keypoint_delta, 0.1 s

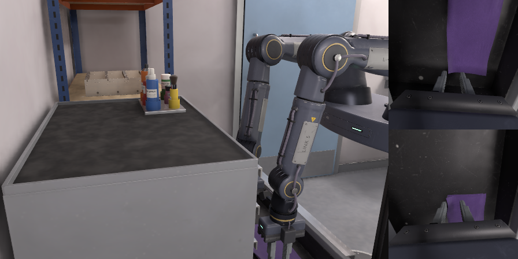R 167 586 971, 0 100 0, 97 0 25, 32. L 225 586 741, 0 100 0, 97 0 25, 32. Base. Camera 1216, 0 29 96, 100 0 0

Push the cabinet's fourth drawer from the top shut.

R523461530501499501501499501 L523453488499499501499499501 B500500500
